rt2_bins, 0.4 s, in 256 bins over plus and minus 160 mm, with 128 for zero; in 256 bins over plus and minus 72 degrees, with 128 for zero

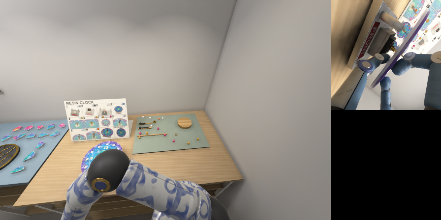R 308 473 70, 93 4 -36, 36 2 93, 10, tips 0 0 147, 16 9 108, -17 9 108. Base. Camera 25 143 705, 77 -8 -64, -10 -99 0

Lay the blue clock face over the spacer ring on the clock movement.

0 129 128 126 128 128 128 223 128 128 128 128 128 128 128 128 128 128 128 128
